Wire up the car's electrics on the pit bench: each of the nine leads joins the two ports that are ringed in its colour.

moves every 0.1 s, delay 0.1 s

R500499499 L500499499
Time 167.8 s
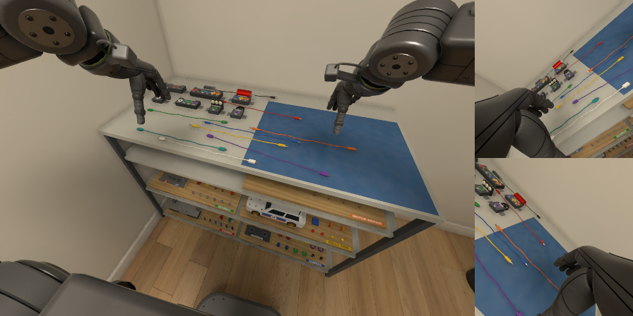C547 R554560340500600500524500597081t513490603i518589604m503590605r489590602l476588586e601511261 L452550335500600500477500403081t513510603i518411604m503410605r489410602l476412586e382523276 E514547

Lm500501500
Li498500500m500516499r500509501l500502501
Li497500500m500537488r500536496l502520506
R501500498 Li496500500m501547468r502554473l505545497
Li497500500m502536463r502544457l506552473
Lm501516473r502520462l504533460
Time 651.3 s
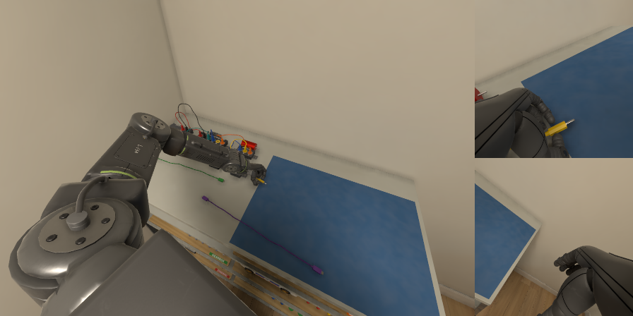C546 R624577226500600500559500581081t513490603i518589604m503590605r489590602l476588586e588563142 L522655366534590472436500423009t515477589i515446591m506463562r492466555l482467550e439570337 E537546

hold
Lt499501501i499497501
Lt500499501i500502501
Lt500496501i500504501
hold
L499501499t500496500i501505500
Li500505500
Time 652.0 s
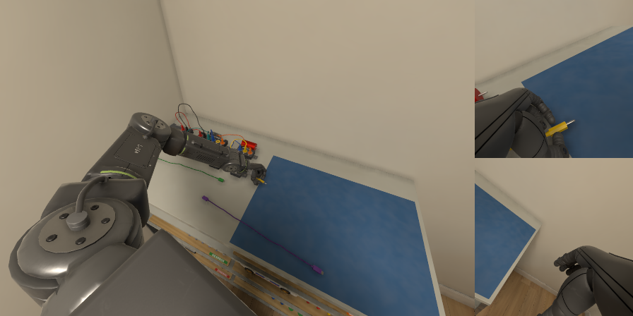C546 R624577226500600500559500581081t513490603i518589604m503590605r489590602l476588586e588563142 L522655366534590472436500423005t515474590i515449592m506463562r492466555l482467550e439570338 E537546

L499500499i500505500
L499500500t499498500i500505500
Lt499502500i500501500
Lt500499498i501502498m500500499r500500499l500500499
Lt500497498i501503498m500500497r500500497l500500498
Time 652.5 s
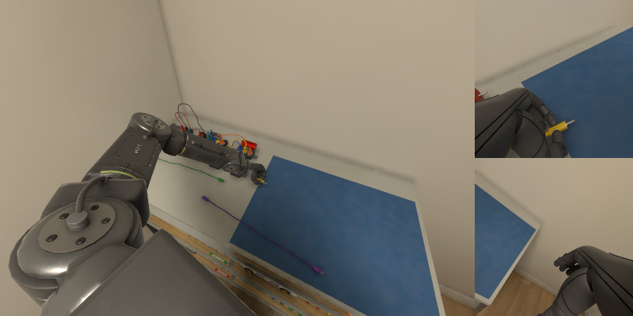C546 R624577226500600500559500581081t513490603i518589604m503590605r489590602l476588586e588563142 L522655366534590472436500423002t515473590i515453592m506463562r492466555l482467550e439570337 E537546

hold
L499500499t500497500m500500497l501500498
Lt500498500i500502500m500500497r500500498l501500498
hold
L499500499r500499498l500500498
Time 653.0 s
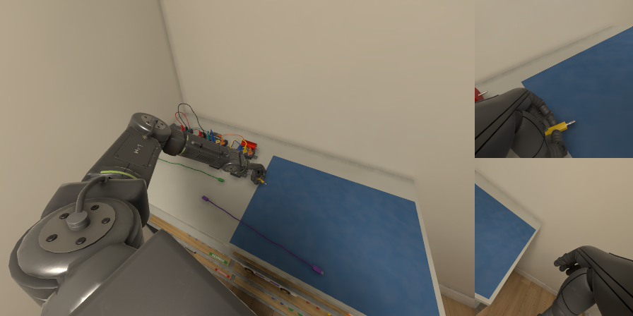C546 R624577226500600500559500581081t513490603i518589604m503590605r489590602l476588586e588563142 L522655366534590472436500423001t515472590i516454592m506463557r492466552l483467547e439570337 E537546

Li500502499
Lt500497499i500504498m500500499l500499499
L499493499t501494498i501506497
L499480500t501490496i502510495m500500498r500499499l500499499
L495467505502499502500t501489495m500500498r500499498l500500498
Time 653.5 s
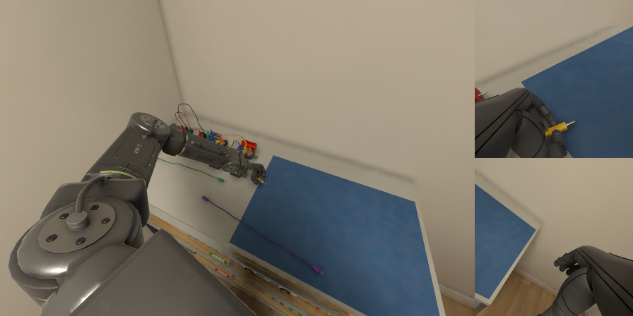C546 R624577225500600500559500581081t513490603i518589604m503590605r489590602l476588586e588563142 L522652366534590472436500423000t515472590i516455591m506463556r492465550l482466545e438569337 E537546

L487460513505499507500t501493497i501506497m500500498l500500498
L478460522508498512500t501492496i501507496m500500498r500499498
L472462530510497516500t501490496i502508495m500499498l500499499
L468466535511496518500t501489495i502510494e490475499
L467468537512496519500t501488494i502511493r499500499e494477500
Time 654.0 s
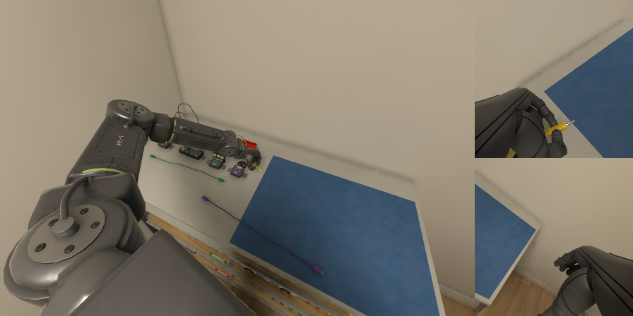C546 R624577226500600500559500581081t513490603i518589604m503590605r489590602l476588586e588563142 L513638376519597484439498421000t515471590i518455592m506462553r492464548l482465543e431559337 E537546

L466469538513497519500t502487493i501512492
L467469538513497520500
L466472538513496520500
L466476538513496520500
L466484538513496520500
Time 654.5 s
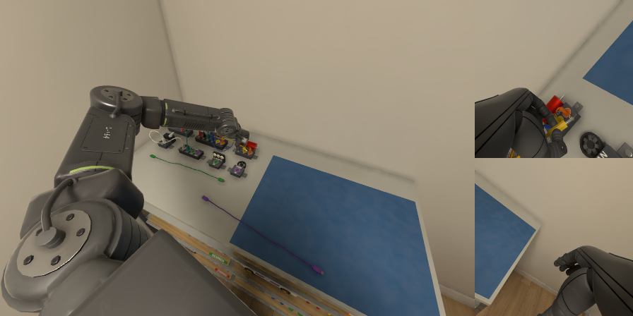C546 R624577226500600500559500581081t513490603i518589604m503590605r489590602l476588586e588563142 L498626393491600502444497417000t516471590i516455592m506462553r491464547l482465543e429552336 E537546

L466492539513496520500e512494504
L466500539513496520500
L467505539513496520500
L467509538513497520500
L467510538513497520500
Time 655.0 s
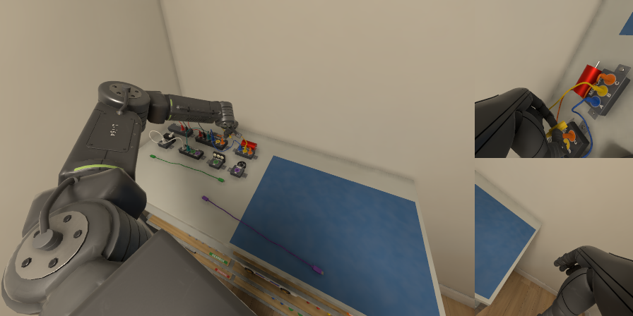C546 R624577225500600500559500581081t513490603i518589604m503590605r489590602l476588586e588563142 L481625412460590519450497413000t516471590i516455592m506462553r491464547l482465543e435551338 E537546

L466511538513497520500
L466511538514496520500
L470516534512497517500
L478524526509498513500
L486530516506499509500
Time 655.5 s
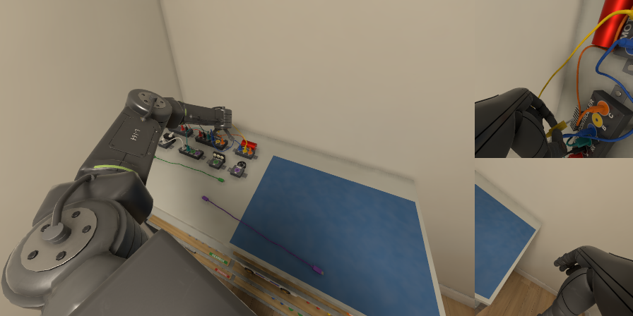C546 R624577225500600500559500581081t513490603i518589604m503590605r489590602l476588586e588563142 L469630426440574529455499411000t516471590i516455592m506462553r491464547l482465543e445559340 E537546

L493531507
L497524502
L499514499
Lt501492496i502508495
Lt501495497i501505497l500500499
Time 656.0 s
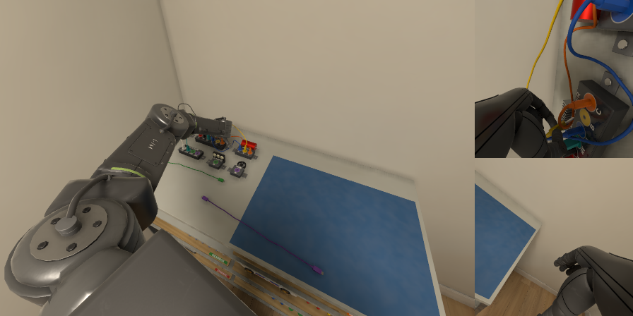C546 R624577225500600500559500581081t513490603i518589604m503590605r489590602l476588586e588563142 L467639428437571531455500411000t516471590i516455592m506462553r491464547l482465543e450566340 E537546

L500500499
hold
hold
hold
hold
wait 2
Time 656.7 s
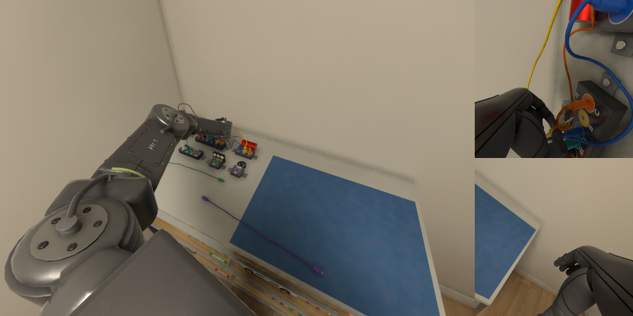C546 R624577225500600500559500581081t513490603i518589604m503590605r489590602l476588586e588563142 L467639428437571531455500411000t516472590i516455592m506462553r491464547l481465542e450566340 E537546

hold
L499505497
L498510496
L497511498t500495498i501504498
L496508501t500496498l501500501
L496504504i501503498
L496503503t500496499m500500501r500500501
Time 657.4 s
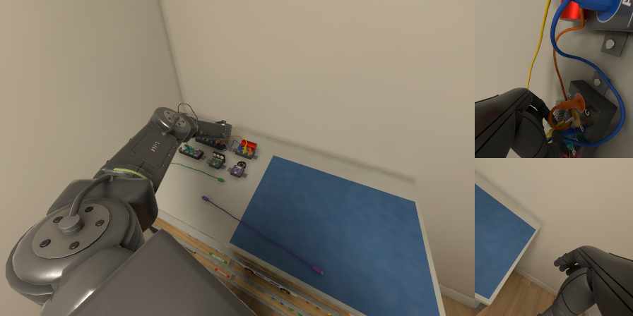C546 R624577225500600500559500581081t513490603i518589604m503590605r489590602l476588586e588563142 L467643428437571531455500411001t516472590i516455592m506462553r491464547l482465543e452569340 E537546

L498503501
L500503499
Lt500496498i500504498
L501501499t501495498i501505498
L502500498t501494497i501506497m500500499r500500499
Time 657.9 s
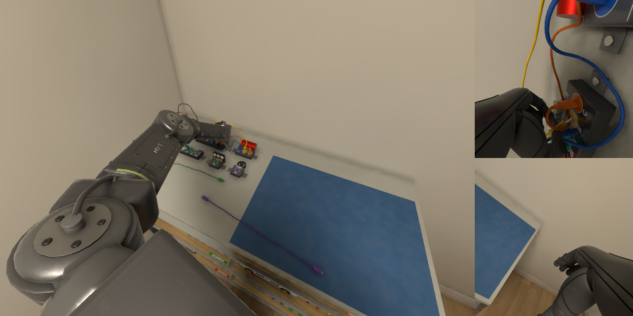C546 R624577226500600500559500581081t513490603i518589604m503590605r489590602l476588586e588563142 L467644428437571531455500411001t515472590i516455591m506462554r491464548l482465543e453570340 E537546

L504498497t501493497
L505498496t500493498i500506497
L506498496t500496499i500504498
L507498495m500500501
L507499495t501495498i501505497r500500501
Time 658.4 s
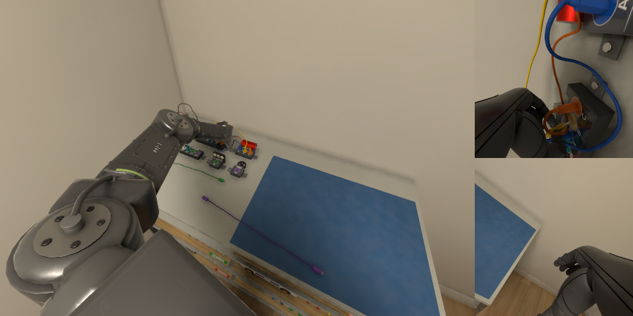C546 R624577225500600500559500581081t513490603i518589604m503590605r489590602l476588586e588563142 L469643427437571531455500411000t514471591i516455592m506462553r491464547l482465543e453569339 E537546

L505500496
hold
L501500498t501494497i501506497
Lt501493497i501507496r500500499
Lt501492496i501508495m500500499
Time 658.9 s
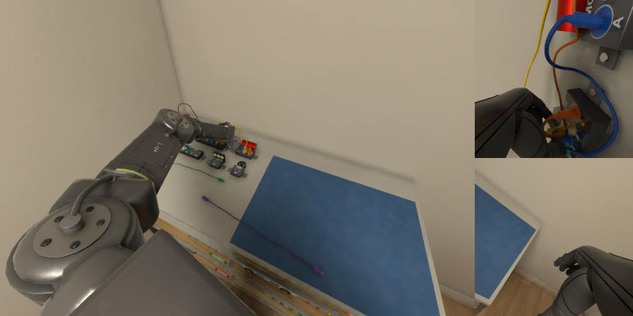C546 R624577225500600500559500581081t513490603i518589604m503590605r489590602l476588586e588563142 L470643426437571532455500411001t514472591i516454592m506462554r491464548l482465543e453569339 E537546

Lt502491496i502509495
L500500498502500500500t502488494i503511493
L500502497506500500500i503512493
L500503497507500500500
hold
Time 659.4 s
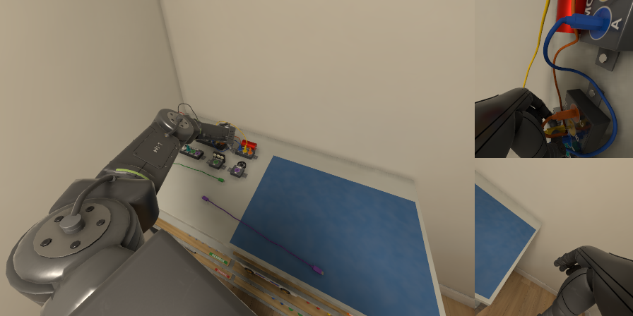C546 R624577225500600500559500581081t513490603i518589604m503590605r489590602l476588586e588563142 L470644426437569535455504411000t514471591i515454593m506462553r491464548l482465543e453569339 E537546

L500502498
hold
hold
hold
hold
